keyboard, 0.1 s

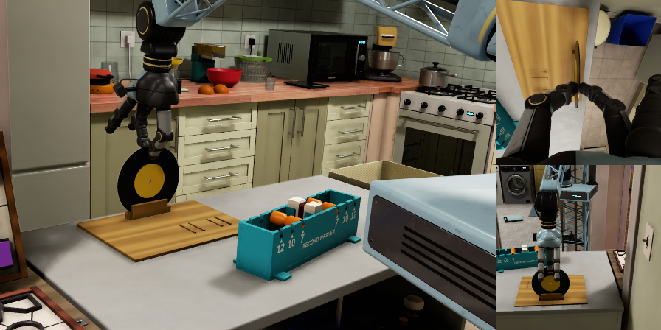R -197 317 1331, -7 99 9, -67 -11 73, 0, tips 0 -12 176, 30 122 160, 0 9 178, -30 123 158. Camera 486, 2 25 97, 100 -7 0

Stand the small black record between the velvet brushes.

> r1 thumb 0 1 -1 index 0 -3 2 ring 0 -2 1
